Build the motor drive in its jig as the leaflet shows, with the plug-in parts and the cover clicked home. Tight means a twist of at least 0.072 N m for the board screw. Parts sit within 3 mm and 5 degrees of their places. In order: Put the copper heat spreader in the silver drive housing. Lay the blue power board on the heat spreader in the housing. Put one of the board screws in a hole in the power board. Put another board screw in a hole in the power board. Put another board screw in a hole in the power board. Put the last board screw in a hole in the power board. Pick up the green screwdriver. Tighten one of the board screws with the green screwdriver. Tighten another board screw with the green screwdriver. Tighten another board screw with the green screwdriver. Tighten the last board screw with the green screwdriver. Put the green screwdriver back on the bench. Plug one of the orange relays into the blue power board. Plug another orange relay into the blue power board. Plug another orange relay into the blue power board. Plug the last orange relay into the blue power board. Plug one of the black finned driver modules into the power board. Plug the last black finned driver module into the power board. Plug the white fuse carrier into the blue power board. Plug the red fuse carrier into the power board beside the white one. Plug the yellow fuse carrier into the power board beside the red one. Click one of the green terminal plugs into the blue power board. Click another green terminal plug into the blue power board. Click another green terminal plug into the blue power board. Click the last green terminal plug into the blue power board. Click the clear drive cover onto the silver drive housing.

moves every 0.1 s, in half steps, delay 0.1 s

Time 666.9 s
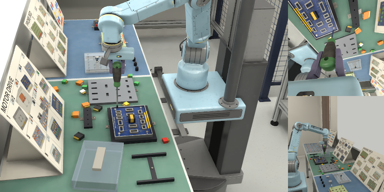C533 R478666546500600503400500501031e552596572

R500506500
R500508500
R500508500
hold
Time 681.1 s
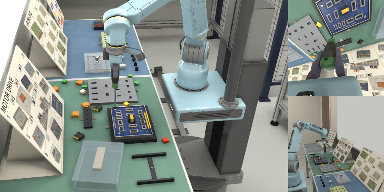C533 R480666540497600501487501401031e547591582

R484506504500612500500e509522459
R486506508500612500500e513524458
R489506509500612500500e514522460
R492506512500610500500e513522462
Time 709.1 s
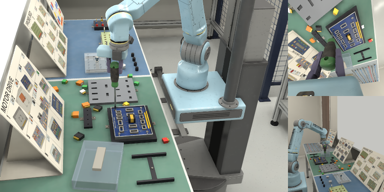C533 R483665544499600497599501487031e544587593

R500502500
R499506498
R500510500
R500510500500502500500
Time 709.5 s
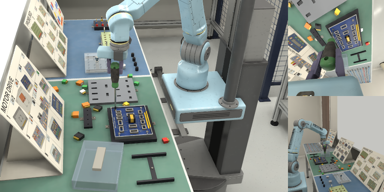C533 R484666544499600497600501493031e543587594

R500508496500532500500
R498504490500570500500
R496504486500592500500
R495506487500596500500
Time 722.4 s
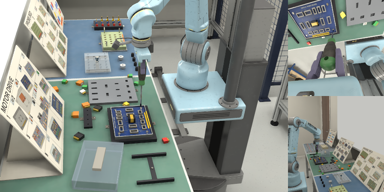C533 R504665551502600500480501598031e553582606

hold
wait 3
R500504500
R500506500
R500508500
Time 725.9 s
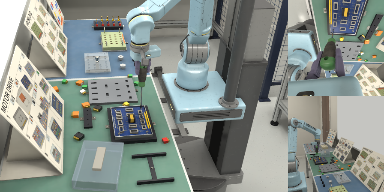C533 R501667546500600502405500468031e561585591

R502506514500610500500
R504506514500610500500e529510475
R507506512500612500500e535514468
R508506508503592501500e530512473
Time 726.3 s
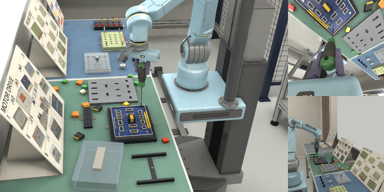C533 R501667549502600501408501540031e566586587

R505506502501548502500e517508484
R501506502500514500500
hold
hold
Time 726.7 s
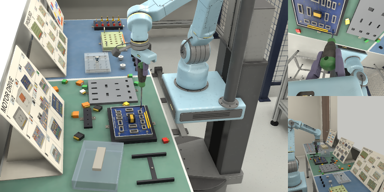C533 R502667550503600500440501580031e570588584

R499496498501494502500
R499488498501484502500
R498488496500470500500
R498494494500456500500
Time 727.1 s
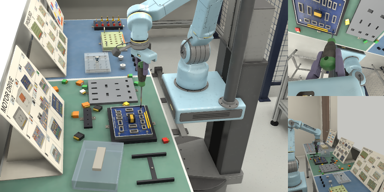C533 R502666550502600501438501578031e570587585

R494498492500430500500
R495500489500408500500
R497500488499400498500
R501500487500396500500
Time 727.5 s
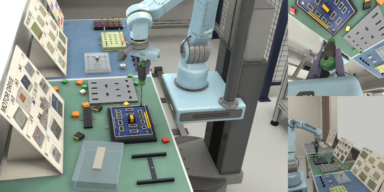C533 R501665549501600502411500545031e565586589

R501498487500396500500
R505500487500396500500
R508500488500398500500
R510500492500394500500
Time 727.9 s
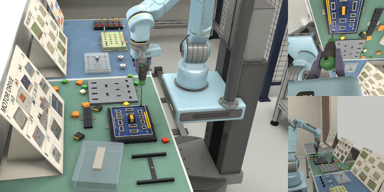C533 R501665546499600502409500459031e561585593

R510500494500396500500
R513500495500396500500e497496514
R514498496500396500500e499496513
R513500499502396499500
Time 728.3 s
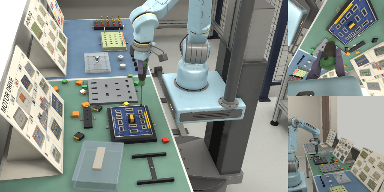C533 R504665544498600501466500406031e559583597

R512500504500394500500
R513500505500396500500
R512498508500400500500
R510498509500400500500
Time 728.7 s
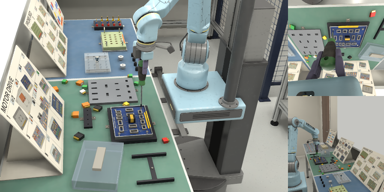C533 R507665545497600499543500410031e558582601

R506500510500400500500
R505500511500400500500
R503500512500402500500
R501498513498404501500
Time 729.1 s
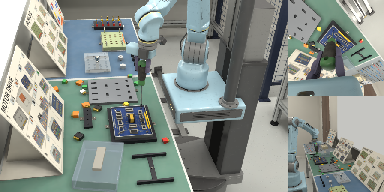C533 R508665547498600498593501464031e557581605

R498500512500406500500
R496500512500406500500
R496500510500412500500
R495498509500430500500
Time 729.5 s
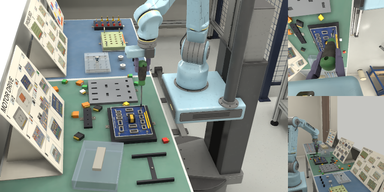C533 R508665549500600497593501536031e556581607

R495498504500454500500
R498500501498480501500
R498500501498494501500
hold
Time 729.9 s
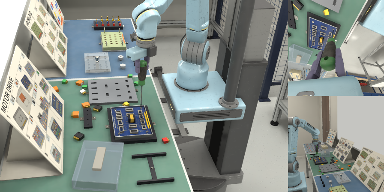C533 R507665550501600497574501567031e556581608

hold
hold
R500502500
R500506500
R500508500e505502491
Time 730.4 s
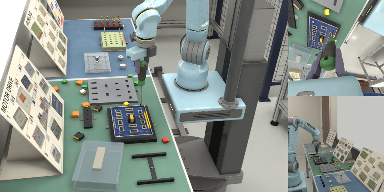C533 R507665550501600497574502567031e556581608

R500508500
R504508498500506500500
R503506497500538500500
R505506491500574500500
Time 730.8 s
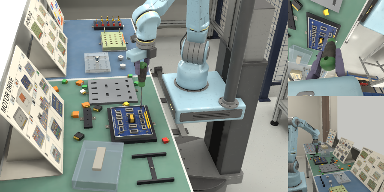C533 R507667550501600497578501563031e556581607

R506506489500590500500
R504506488500596500500
R502506488500596500500
R499506487500596500500
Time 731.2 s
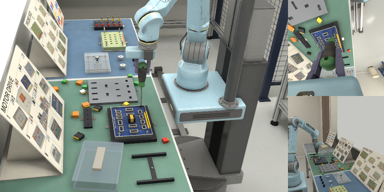C533 R508667548499600497600501500031e557581606

R497506488502600499500
R495506487502598499500
R494506490500600500500e507506475
R490506491500602500500
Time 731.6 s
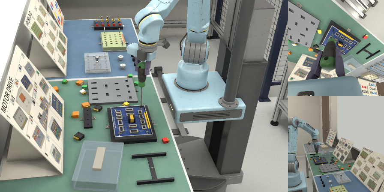C533 R508667545497600498574501433031e557582603

R490506491500602500500
R487506495500606500500
R486506497500608500500
R485506500499608498500
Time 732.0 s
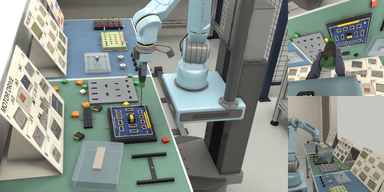C533 R506667544497600500514500401031e559583598

R486506504500610500500e510508472
R489506505500608500500e513508473
R490506506500608500500e512508476
R489506511500610500500e512508478
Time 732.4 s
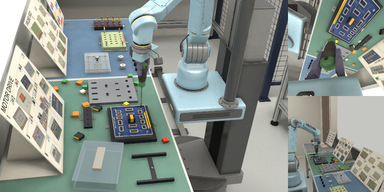C533 R502667545498600502430500429031e560585593

R492506512500608500500e515506479
R496506512500608500500e517508478
R499506513500608500500
R502506514500608500500
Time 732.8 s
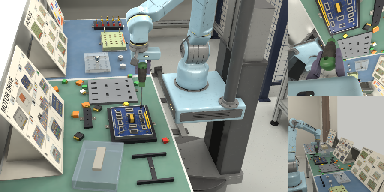C533 R501667547501600502400501502031e563586589

R504506514500610500500
R507506512500610500500
R508506510501608502500e543522458
R512506508503610501500
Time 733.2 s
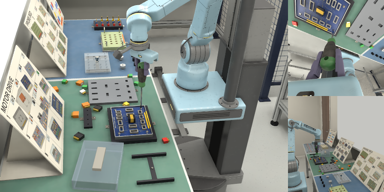C533 R502667550503600500434502575031e569588584

R513506505503604501500
R508506503501568502500
hold
R500506500500506500500
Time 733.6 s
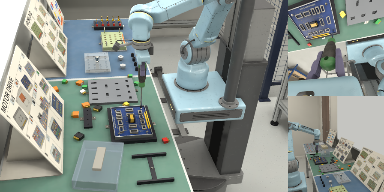C533 R504667551503600499488501599031e578594575

hold
R500504500501500502500
R500496500501494502500
R497488499501486502500e501498502
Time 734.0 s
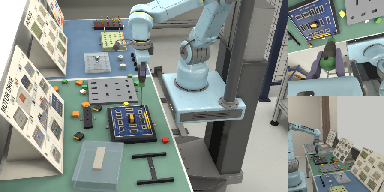C533 R504667551502600499488501599031e578594575

R496488500500470500500e497498499
R495494498500454500500
R491500495500428500500
R491500493500404500500
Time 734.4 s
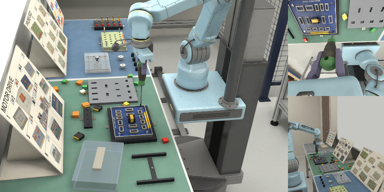C533 R503665551502600500461501592031e577593576

R491498489499392498500
R493498488500390500500
R496500486500388500500
R498500486500388500500
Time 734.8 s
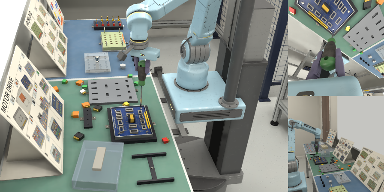C533 R501665549501600502406500534031e568587585

R500498485500392500500
R505498485500388500500
R508500488500390500500
R510500492500392500500
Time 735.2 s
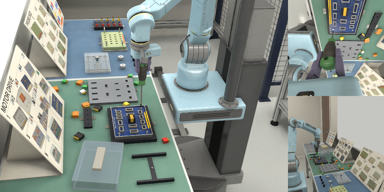C533 R502665545499600502412500452031e563585591

R512500493502392499500
R515500494502388499500e493496516
R514500496500390500500e497496519
R515500500500388500500e495494524
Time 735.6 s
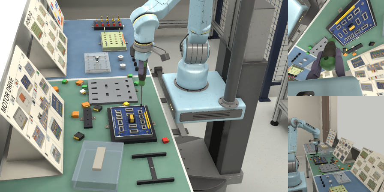C533 R504665544497600502466501406031e560584595

R512500504500390500500e495494524
R511498506500394500500e496494521
R512498508500396500500
R510500509500396500500
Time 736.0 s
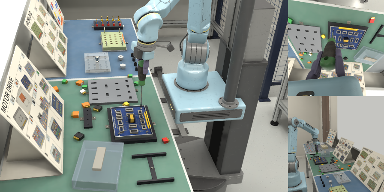C533 R507665545497600499555501417031e559582600

R505500513500398500500
R503500512500404500500
R503498512500404500500
R501500513500406500500
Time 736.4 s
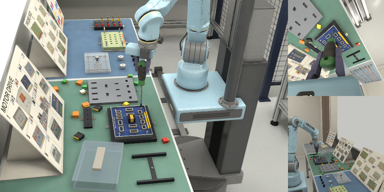C533 R508665547499600497598501478031e558581605

R496500512500408500500
R496500510500406500500
R495498509500408500500
R493498509498406501500
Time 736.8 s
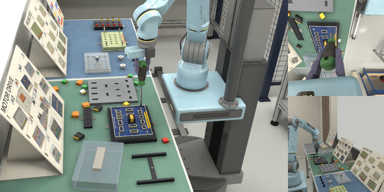C533 R508665549500600497592501538031e557581607

R490500508498408501500
R490500506500408500500
R488500503500406500500e496502491
R488500503500408500500
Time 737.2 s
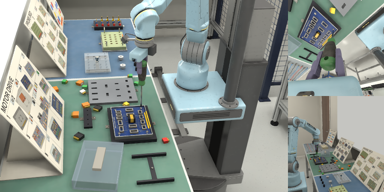C533 R506665551502600498537501593031e555581607

R489500500500418500500
R489500500500436500500
R495500498500460500500
hold
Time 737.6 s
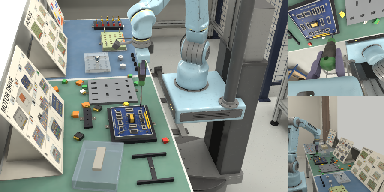C533 R504665551502600499486501599031e554582606

R500498500500496500500
hold
hold
R500502500
hold
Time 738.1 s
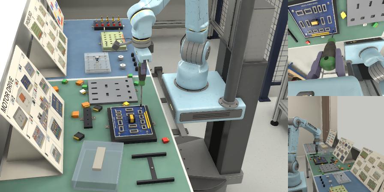C533 R504665551502600500479501598031e554582606

R500504500
R500506500
R500508500
R500508500
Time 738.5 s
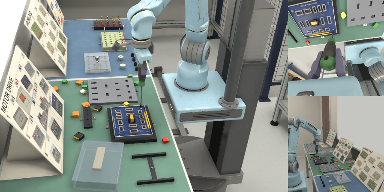C533 R504666551502600500479501598031e554582605

R503506501500528500500
R507504501500566500500
R511504500500588500500
R513504499501594502500
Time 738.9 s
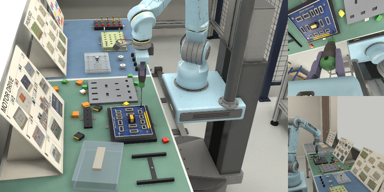C533 R504667551502600499502501600031e554582605

R512506497501596502500
R510506494500594500500
R510504492502596499500
R507504491500596500500
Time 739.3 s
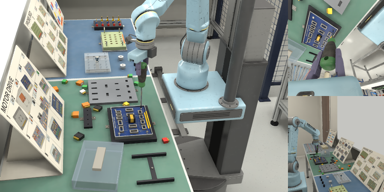C533 R507667551501600497566501575031e556581607

R507506491500596500500
R504506490500592500500
R504506488502594499500
R499504487502594499500e507504480
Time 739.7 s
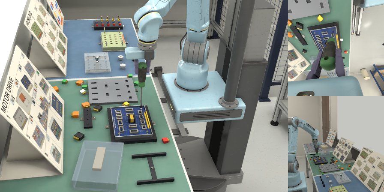C533 R508667549499600497599501513031e557581606

R497506488502598499500e508504477
R497506488500600500500e506504478
R494506490500600500500
R492506490502604499500
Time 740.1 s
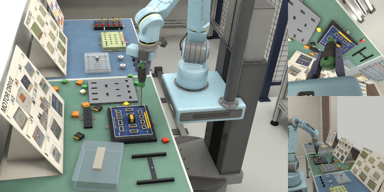C533 R508667546498600498583501444031e558582603

R490506491502606499500
R487506495500608500500
R488506496500608500500
R487506499500608500500e510510472
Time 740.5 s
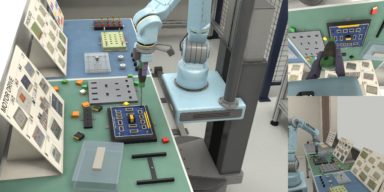C533 R506667544497600500519500402031e559583598

R486506502500608500500e512510471
R487506505500610500500e510508472
R488506507500610500500e510508476
R490506508500610500500e513510475
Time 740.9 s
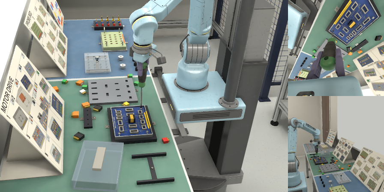C533 R503667544498600502450500413031e561584593

R492506512500606500500
R495506513500608500500
R497506514500608500500
R501506513501608502500
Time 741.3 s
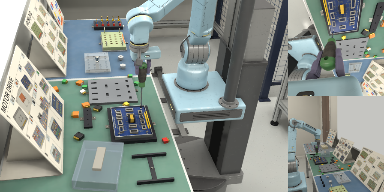C533 R501667547500600502401501487031e564586588

R505506513501608502500e533514469
R505506513500608500500e538518461
R509506511500606500500
R510506509503604501500
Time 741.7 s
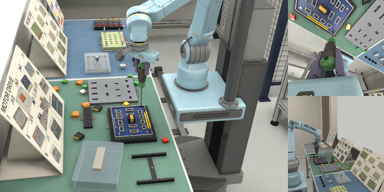C533 R502667550502600501423501563031e570589583

R508506503503568501500
R503506501501524502500
hold
hold
